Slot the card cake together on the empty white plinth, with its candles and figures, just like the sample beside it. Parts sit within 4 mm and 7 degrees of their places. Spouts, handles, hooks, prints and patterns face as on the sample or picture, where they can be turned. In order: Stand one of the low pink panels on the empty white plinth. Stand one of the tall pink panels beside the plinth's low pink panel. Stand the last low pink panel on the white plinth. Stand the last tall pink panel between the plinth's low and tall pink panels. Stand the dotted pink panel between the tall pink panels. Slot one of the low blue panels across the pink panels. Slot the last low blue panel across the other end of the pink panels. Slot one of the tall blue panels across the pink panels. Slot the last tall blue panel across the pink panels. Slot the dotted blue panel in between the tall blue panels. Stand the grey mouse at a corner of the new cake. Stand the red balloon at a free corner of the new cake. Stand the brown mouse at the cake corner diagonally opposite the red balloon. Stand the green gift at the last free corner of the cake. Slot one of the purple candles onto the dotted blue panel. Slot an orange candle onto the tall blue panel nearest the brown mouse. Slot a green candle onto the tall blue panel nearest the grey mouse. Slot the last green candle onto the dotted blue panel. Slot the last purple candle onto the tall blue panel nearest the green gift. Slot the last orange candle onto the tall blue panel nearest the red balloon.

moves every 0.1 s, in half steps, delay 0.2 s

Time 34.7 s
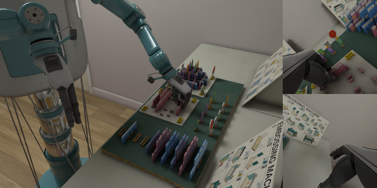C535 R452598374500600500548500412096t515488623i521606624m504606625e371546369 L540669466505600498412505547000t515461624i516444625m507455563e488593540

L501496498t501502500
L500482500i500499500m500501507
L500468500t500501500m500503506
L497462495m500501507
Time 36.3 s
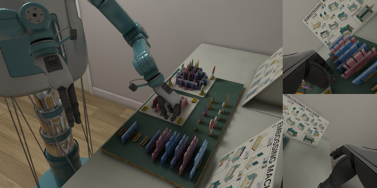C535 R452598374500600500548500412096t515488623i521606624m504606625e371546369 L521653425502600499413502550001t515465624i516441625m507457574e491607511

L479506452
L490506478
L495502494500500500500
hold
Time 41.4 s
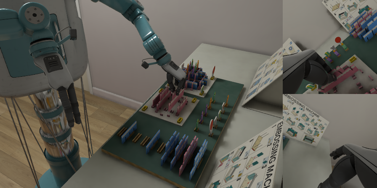C535 R452598374500600500548500412096t515488623i521606624m504606625e371546369 L534653469504600498411504545000t515461625i516448626m507455562e487587548

L501512498502496501500
L499512497504498499500
L498508499
L500508500
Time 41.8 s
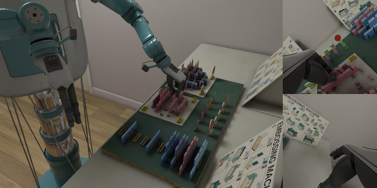C535 R452598374500600500548500412096t515488623i521606624m504606625e371546369 L534656469504600501409504542000t515461625i516448626m507455562e486589546

L500510500
L499508497
L497506495
L499506497
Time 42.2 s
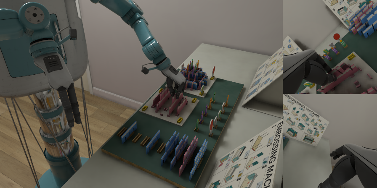C535 R452598374500600500548500412096t515488623i521606624m504606625e371546369 L533658469505600502409503542000t515461625i516448626m507455562e486591545

L502506501497500501500
L501506504495500503500
L503506505495500503500
L501504503497500503500
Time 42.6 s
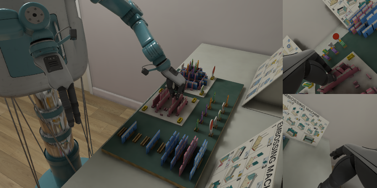C535 R452598374500600500548500412096t515488623i521606624m504606625e371546369 L533659469504600501409503542000t515460625i516448626m507455562e485591545

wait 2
Lt502490497i501507498
Lt501496499i500503499
Lt500501500i500499500
Lt500501500
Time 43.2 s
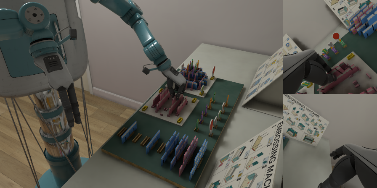C535 R452598374500600500548500412096t515488623i521606624m504606625e371546369 L534660469502600499409503542000t515461625i516448626m507455562e485591546

Lt500501499i499498500
Lt500501499i499496500
Lt501503500i499492501m500500501
Lt501504500i498486501m500501505
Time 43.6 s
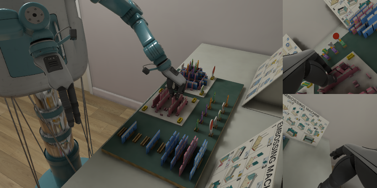C535 R452598374500600500548500412096t515488623i521606624m504606625e371546369 L534660469502600499409503542000t514464625i517448626m507455562e485591546

Li499489499m500501506
L502500501t500500499i500496499m500500506
L502498501t500498500i500501499m500503505
L500486500i500503500m500502504e507488504
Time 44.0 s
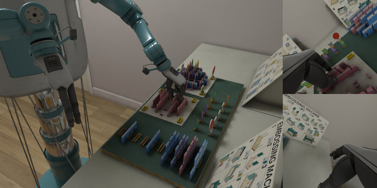C535 R452598374500600500548500412096t515488623i521606624m504606625e371546369 L534660469502600499409503542005t515467625i515439626m507456567e485591546

L498470499m500501504e510480509
L500450494e516476509
L503436484e524474503
L504444453500502500500m499499501e538488478
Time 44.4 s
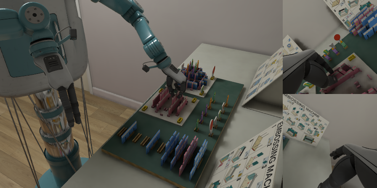C535 R452598374500600500548500412096t515488623i521606624m504606625e371546369 L534656469502600499409503542001t515465625i516441625m507457573e486589547

L504464420500504500500
L505484397502504501500
L507496389501504503500
L506504387499504502500
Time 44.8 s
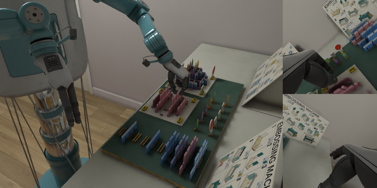C535 R452598374500600500548500412096t515488623i521606624m504606625e371546369 L534646457503600499410503544001t515465625i516441625m506457574e493587542

L504506386499506502500
L505508384
L507508385500504500500
L507512385500506500500
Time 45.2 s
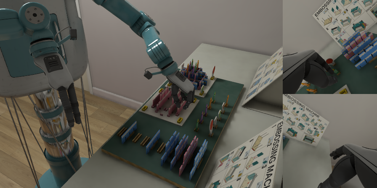C535 R452598374500600500548500412096t515488623i521606624m504606625e371546369 L535647434501600500411501546001t515465625i516441625m506456574e499597521

L506512387
L505514389497504501500
L504516394497504501500
L503516417500504500500
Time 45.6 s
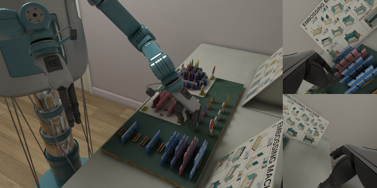C535 R452598374500600500548500412096t515488623i521606624m504606625e371546369 L536650411500600501413500549001t515465625i516441625m506456574e498603497

L503512444
L502508473498502499500
L500504492
hold
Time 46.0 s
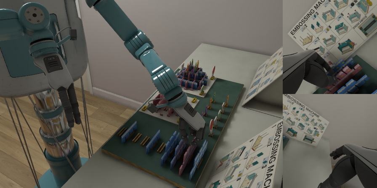C535 R452598374500600500548500412096t515488623i521606624m504606625e371546369 L536652396500600501414499551001t515465625i516441625m506456574e495603479

hold
L502506501
L500514500
L499522502
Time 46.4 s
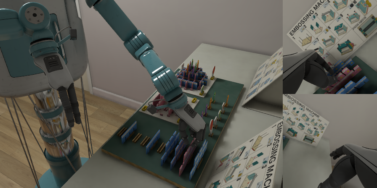C535 R452598374500600500548500412096t515488623i521606624m504606625e371546369 L536653395500600500414500551001t515465625i516441625m506456574e495603478

L499526502
L500524500
L498518499
L498510499
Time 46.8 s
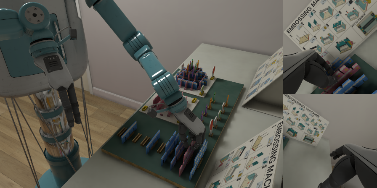C535 R452598374500600500548500412096t515488623i521606624m504606625e371546369 L537657395500600500414500551001t515465625i516441625m506456574e494603478

hold
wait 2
L502500501500498500500t500494500i501505500
hold
Lt500494500i501505500
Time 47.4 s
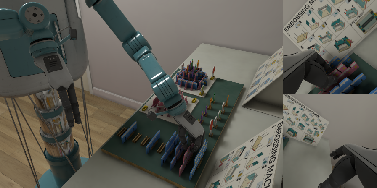C535 R452598374500600500548500412096t515488623i521606624m504606625e371546369 L536659395500600500414500551001t515465625i516441625m506456574e493604478

Lt500497499i500504500
Lt500494498i500505498m500500499
L500498500t500491497i501508497m501500497
L500496500t501491497
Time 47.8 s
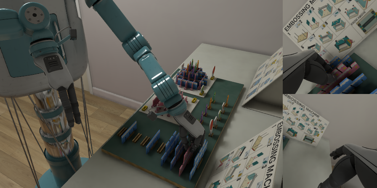C535 R452598374500600500548500412096t515488623i521606624m504606625e371546369 L536659395500600500414500551000t515460625i516445626m506456574e493604477

L500492500t501490497i502509497m500500497
L500482500t501491497m500500497
L500466500m500500497
L498438506e521488515
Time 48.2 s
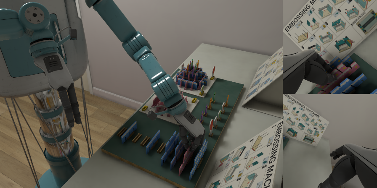C535 R452598374500600500548500412096t515488623i521606624m504606625e371546369 L536658395500600500414500551000t515459624i516446626m507456571e494604478

L497418518m500500497e527484527
L495418544
L490430572500498500500
L488448593m500500497
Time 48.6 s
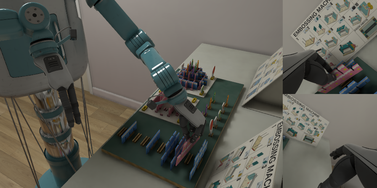C535 R452598374500600500548500412096t515488623i521606624m504606625e371546369 L536647396500600500414500551000t515459624i517446626m507456568e497602481

L487464601501498498500
L488478607501496498500
L487486609500496500500m500499498
L487492609500496500500
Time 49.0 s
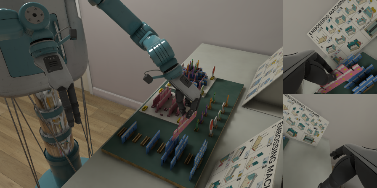C535 R452598374500600500548500412096t515488623i521606624m504606625e371546369 L534635414501600499413501550000t515459624i517446626m506456564e501600498

L487496609500496500500e495458616
L484498610501496498500
L485502608
L486508607500498500500
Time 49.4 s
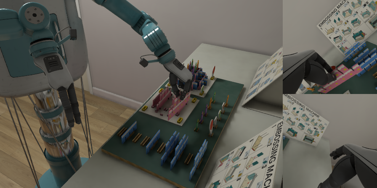C535 R452598374500600500548500412096t515488623i521606624m504606625e371546369 L532633436502600499412503547000t515459624i517446626m506455562e501595521

L486516607500496500500
L486528605501496498500
L487542596501496498500
L492562567
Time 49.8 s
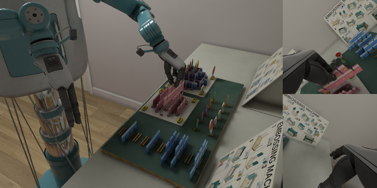C535 R452598374500600500548500412096t515488623i521606624m504606625e371546369 L529634458503600498411504546000t515459624i517446626m506455562e493586543

L495578536
L498570512
L499548502
L500524500t502492498
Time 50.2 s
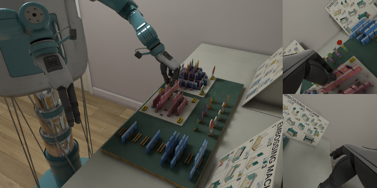C535 R452598374500600500548500412096t515488623i521606624m504606625e371546369 L527646472504600498410504544000t515459624i517446626m506455562e479587553

hold
hold
hold
L500502500499498497500
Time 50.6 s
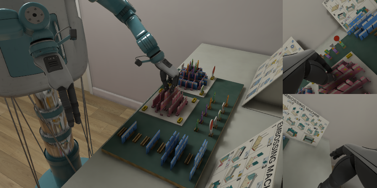C535 R452598374500600500548500412096t515488623i521606624m504606625e371546369 L527652473504600498410504544000t515459625i517446626m506455562e477590552

L499506502499494497500
L499510504497492497500e488510498
L501512504497494497500e488510498
L501510503e490508499
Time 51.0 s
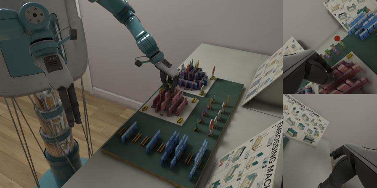C535 R452598374500600500548500412096t515488623i521606624m504606625e371546369 L527653473505600497410505542000t516459625i517446626m506455562e476591551

L500508500498498499500e494504498
L500508500e498502499
L501510503e498502499
L503508505e497500501
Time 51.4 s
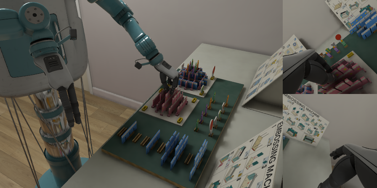C535 R452598374500600500548500412096t515488623i521606624m504606625e371546369 L527655473506600496408507540000t516459625i517446626m506455562e474592551

L503506503e497500501
L500506500502500501500e499504497
L499506497504500499500
L497506495505500497500
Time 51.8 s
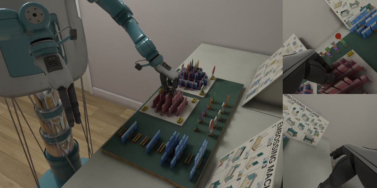C535 R452598374500600500548500412096t515488623i521606624m504606625e371546369 L528657474506600496408508539000t516459625i517446626m506455562e473592551

L497506495503500497500
hold
hold
hold
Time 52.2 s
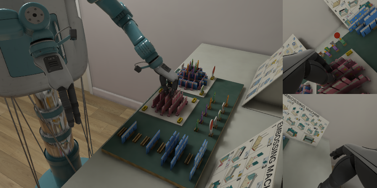C535 R452598374500600500548500412096t515488623i521606624m504606625e371546369 L527658473508600498408508539000t516459625i517446626m506455562e473594550

Lt501494498i500506498
Lt500499500i500501500
Lt500501500i500499500
Lt500502500i500499500
Lt500502500i500498500
Lt500503500i500498500
Lt501505500i500496500m500500502
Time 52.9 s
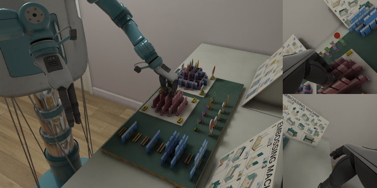C535 R452598374500600500548500412096t515488623i521606624m504606625e371546369 L527658473508600498408508539000t515461625i517444626m506455562e473594550

Li499498499m500501507
Lt500502499m500501505
Lm500501507
L500496500m500500505
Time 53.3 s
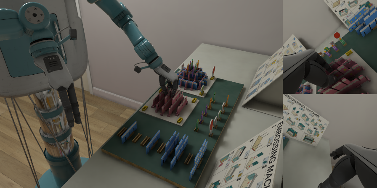C535 R452598374500600500548500412096t515488623i521606624m504606625e371546369 L527658473508600498408508539001t516465625i516442626m507456567e473595550

L500484500m500500505
L497470497
L487460488502502501500m500500502
L473462473501504503500
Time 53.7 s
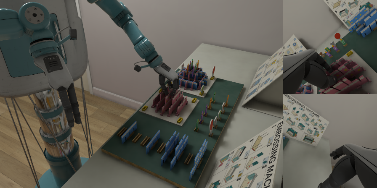C535 R452598374500600500548500412096t515488623i521606624m504606625e371546369 L527656473508600498408508539001t515465624i516442625m507456573e473594550

L454478452499504504500
L439496435499506504500e502536465
L431510426498506506500e500546454
L431516424498506506500e493550448
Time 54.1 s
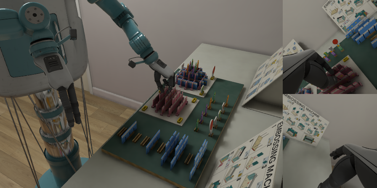C535 R452598374500600500548500412096t515488623i521606624m504606625e371546369 L520650466506600498409506542001t515465624i516442625m507457574e474595549

L431520426498506506500
L431522426498508506500
L431524426498508506500
L433526427498506506500
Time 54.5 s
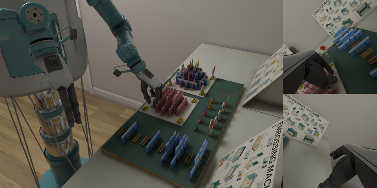C535 R452598374500600500548500412096t515488623i521606624m504606625e371546369 L505653451503600497411504546001t515465624i516442625m507457574e473605538

L434528429498506506500
L441526440499506504500
L457520457497504503500e484518464
L475514473
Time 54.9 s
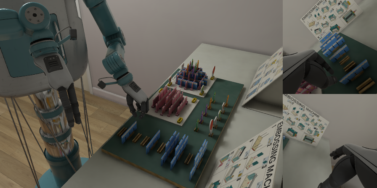C535 R452598374500600500548500412096t515488623i521606624m504606625e371546369 L491659436499600496413501550001t515465624i516442625m507457574e466614525

L489508488499502502500
hold
hold
L502506501
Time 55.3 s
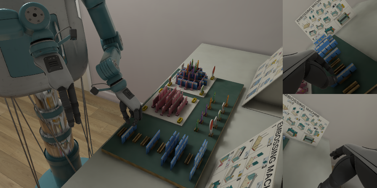C535 R452598374500600500548500412096t515488623i521606624m504606625e371546369 L487661431498600495414500551001t515465624i516442625m507457574e464617520

L502512501
L500520500
L499524502
L499522502
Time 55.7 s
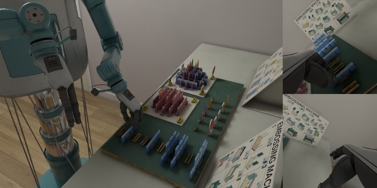C535 R452598374500600500548500412096t515488623i521606624m504606625e371546369 L487663431497600496414500551001t515465624i516442625m507457574e464617520

L500516500
hold
hold
L500500500
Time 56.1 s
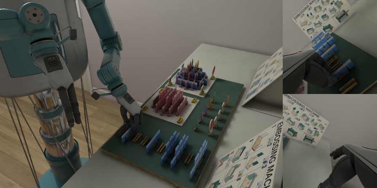C535 R452598374500600500548500412096t515488623i521606624m504606625e371546369 L487667431497600496414500551001t515465624i516442625m507457574e463617520

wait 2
Lt500496500i500504500
L500500500500498500500
hold
L500500500500500500500t500496500i501504500
Li501504500
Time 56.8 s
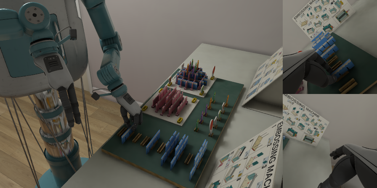C535 R452598374500600500548500412096t515488623i521606624m504606625e371546369 L487667431497600496414500551000t515462624i516445625m507457574e463617520

Lt500501500i500502500
L500498500t500497498i500504498m500500499
L500494500t501492497i501507497m500500497
L500482500t501491497i501507497
